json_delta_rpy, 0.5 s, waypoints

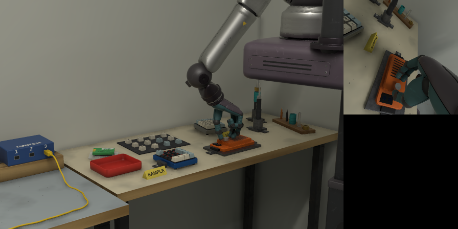R 420 -204 869, 1 -2 -100, -38 -93 1, 26, tips 15 26 124, 23 68 125, 6 67 125, -10 40 66, -21 39 60. Base. Camera -442 1091 1311, 63 -74 -24, -76 -65 0

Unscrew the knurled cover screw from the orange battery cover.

{"arm": {"position": {"x": 1.1, "y": 2.6, "z": -1.9}, "rotation": {"roll": 0.7, "pitch": 0.4, "yaw": -74.5}, "grip": 0.28, "thumb": {"thumb_x": 0.5, "thumb_y": -0.7, "thumb_z": 0.1}, "index": {"index_x": 0.0, "index_y": -0.1, "index_z": 0.0}, "ring": {"ring_x": 0.1, "ring_y": -0.1, "ring_z": -0.3}, "little": {"little_x": 0.6, "little_y": -0.8, "little_z": -0.4}}, "base": {"forward": 0.1, "left": 0.2, "turn_left": 0.0}}
